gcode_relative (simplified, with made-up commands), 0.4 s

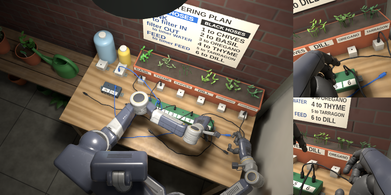R 545 -256 1016, 19 64 -74, 87 23 42, 18, tips 17 24 106, 17 70 107, 6 43 74, -10 41 66, -21 39 60. L 521 -134 1037, 15 -34 -93, -92 -39 0, 71, tips 15 12 123, 16 -105 124, 6 -43 77, -10 -40 66, -21 -39 59. Base. Camera -10 -162 2372, 33 27 -91, 60 -80 -2

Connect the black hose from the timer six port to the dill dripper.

T1 G91 G1 X0.0 Y0.0 Z0.0 A0.0 B0.0 C0.0 S25.3
T1 M100 (thumb) 1.3 -5.1 10.0
T1 M100 (index) 0.7 9.2 12.2
T1 M100 (middle) -1.0 0.3 13.0
T2 G91 G1 X0.0 Y0.0 Z0.0 A0.0 B0.0 C0.0 S71.6
T2 M100 (middle) 0.5 -1.2 -2.2
